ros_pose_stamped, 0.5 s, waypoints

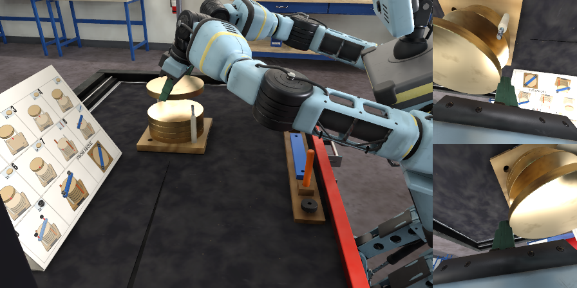R 723 -93 175, 46 -1 -89, -2 100 -2, 0. L 720 95 175, 46 1 -89, -2 100 0, 0. Base. Camera 352 902 528, 23 -83 -50, -97 -26 -1
right_pose: {position: {x: 0.7225, y: -0.0926, z: 0.1747}, orientation: {x: -0.012, y: 0.972, z: -0.006, w: 0.236}}
right_gripper: {position: 0.0000}
left_pose: {position: {x: 0.7200, y: 0.0952, z: 0.1747}, orientation: {x: -0.008, y: 0.972, z: 0.001, w: 0.236}}
left_gripper: {position: 0.0000}
base: {forward: 0.0000, left: 0.0000, turn_left: 0.000}

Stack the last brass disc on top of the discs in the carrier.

right_pose: {position: {x: 0.7150, y: -0.0664, z: 0.1866}, orientation: {x: -0.028, y: 0.969, z: 0.019, w: 0.245}}
left_pose: {position: {x: 0.7136, y: 0.0775, z: 0.1875}, orientation: {x: 0.008, y: 0.968, z: -0.030, w: 0.247}}
base: {forward: 0.0000, left: 0.0012, turn_left: 0.002}
